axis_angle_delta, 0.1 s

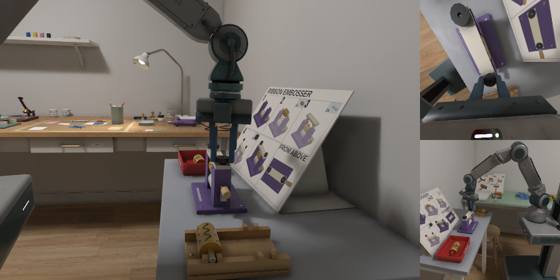R 568 -2 122, -1 0 -100, 87 -49 -1, 27. Camera 339 -537 274, 34 92 -20, 94 -34 3

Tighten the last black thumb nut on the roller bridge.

position: 0.0 0.0 0.0; rotation: 0.01 -0.03 1.00 1.9; gripper: 1.4
